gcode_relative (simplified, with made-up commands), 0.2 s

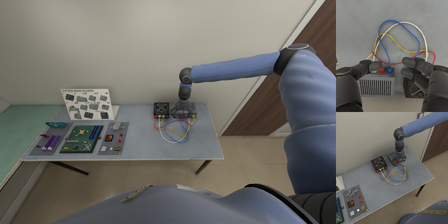R 672 -114 987, 0 0 -100, 1 100 0, 43, tips 0 -34 158, 15 32 160, -15 32 160. Base. Camera 135 -7 1699, 63 0 -77, -1 -100 0

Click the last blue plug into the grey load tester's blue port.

M2
